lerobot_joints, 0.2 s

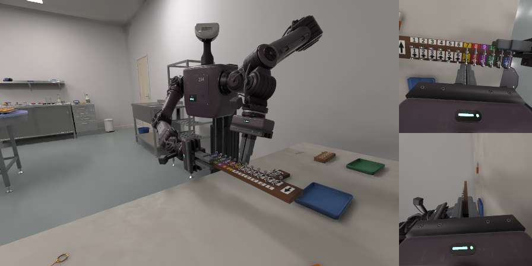R joints 43 -11 -71 61 -11 11 128, 468 382 83, 17 99 0, -5 1 -100, 12. L joints 7 122 -23 115 -47 18 -72, 418 468 102, 26 -4 -96, -16 -99 0, 2. Torso joints 680. Camera 849 722 295, -69 -69 -23, -70 71 -2
{"right_j1.pos": 43.2, "right_j2.pos": -11.3, "right_j3.pos": -70.5, "right_j4.pos": 60.5, "right_j5.pos": -11.3, "right_j6.pos": 11.2, "right_j7.pos": 127.9, "right_grip.pos": 10, "left_j1.pos": 7.0, "left_j2.pos": 122.1, "left_j3.pos": -23.2, "left_j4.pos": 114.7, "left_j5.pos": -47.1, "left_j6.pos": 18.4, "left_j7.pos": -72.3, "left_grip.pos": 2, "t1.pos": 680.1}

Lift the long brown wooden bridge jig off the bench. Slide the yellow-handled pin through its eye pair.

{"right_j1.pos": 43.1, "right_j2.pos": -11.4, "right_j3.pos": -70.5, "right_j4.pos": 60.3, "right_j5.pos": -11.2, "right_j6.pos": 11.7, "right_j7.pos": 127.9, "right_grip.pos": 0, "left_j1.pos": 6.7, "left_j2.pos": 122.1, "left_j3.pos": -22.7, "left_j4.pos": 114.5, "left_j5.pos": -47.4, "left_j6.pos": 18.5, "left_j7.pos": -71.7, "left_grip.pos": 11, "t1.pos": 680.1}
